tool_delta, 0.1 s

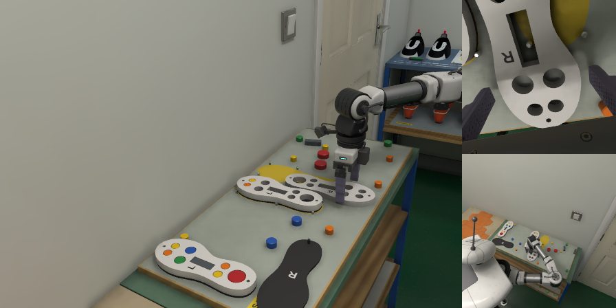R 269 576 953, 1 100 -1, 51 0 86, 110. Base. Camera 623, -2 44 90, 100 5 0

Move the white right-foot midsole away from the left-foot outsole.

R500500509500500500477 B500500500
